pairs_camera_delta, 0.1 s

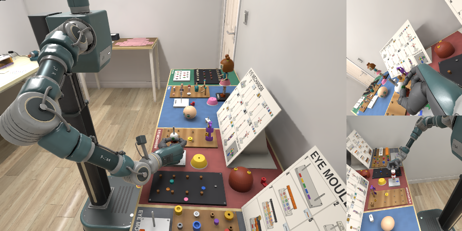R 3 90 828, 8 -38 92, 100 1 -8, 3, tips 18 33 108, 19 56 107, 7 45 63, -10 43 56, -22 42 51. Base. Camera 615, -4 -85 -52

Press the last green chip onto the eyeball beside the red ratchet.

position x=+0 y=+1 z=-1 grip=-3 thumb thumb_x=+0 thumb_y=+8 thumb_z=-4 index index_x=+1 index_y=-6 index_z=-3 middle middle_x=+0 middle_y=+0 middle_z=+0 ring ring_x=+0 ring_y=+0 ring_z=-1 little little_x=+0 little_y=+0 little_z=+0 | base forward=+0 left=+0 turn_left=+0.0
